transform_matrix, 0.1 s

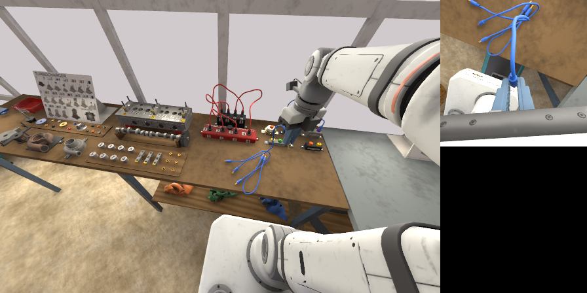R 362 -4 315, -5 1 -100, 46 -89 -3, 11. Base. Head 10 50. Camera -1 164 672, 63 11 -77, 17 -98 0
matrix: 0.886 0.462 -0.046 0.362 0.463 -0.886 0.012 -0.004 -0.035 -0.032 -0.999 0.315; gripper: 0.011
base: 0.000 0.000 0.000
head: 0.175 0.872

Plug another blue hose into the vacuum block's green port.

matrix: 0.837 0.542 0.076 0.376 0.535 -0.839 0.101 -0.058 0.118 -0.044 -0.992 0.338; gripper: 0.000
head: 0.173 0.872
